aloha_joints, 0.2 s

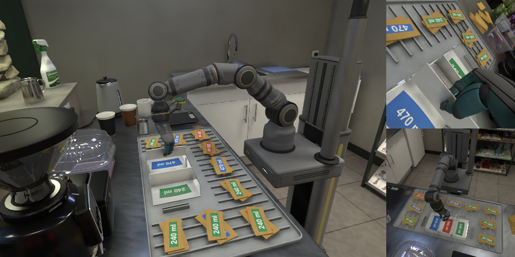R joints -7 41 -6 61 25 79 -100, 557 77 89, 7 -29 -96, -11 95 -29, 0, tips 13 33 104, 17 42 105, 2 41 105. Torso joints 496. Base. Camera 632 835 509, -20 -89 -40, -97 24 -3
[-0.121, 0.720, -0.104, 1.064, 0.428, 1.372, -1.747, 0.00, 0.013, 0.033, 0.104, 0.017, 0.042, 0.105, 0.002, 0.041, 0.105, 0.496, 0.000, 0.000, 0.000]

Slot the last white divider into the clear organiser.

[-0.117, 0.726, -0.100, 1.073, 0.435, 1.361, -1.754, 0.00, 0.015, 0.061, 0.089, 0.016, 0.025, 0.096, 0.004, 0.032, 0.099, 0.496, 0.000, 0.000, 0.000]
